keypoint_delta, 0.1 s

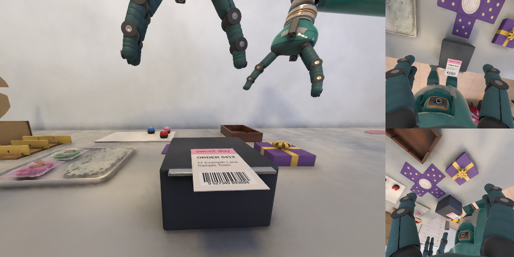R 213 -35 336, -28 95 -14, 75 13 -65, 126, tips 0 -75 146, 12 74 147, -12 74 147. L -4 -62 192, 0 100 0, 98 0 20, 126, tips 0 75 145, 12 -74 147, -12 -74 147. Base. Camera 138, 0 21 98, 100 0 0

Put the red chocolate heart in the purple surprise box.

R484494505497500488520505520 L500500500500500500500500500 B500500500
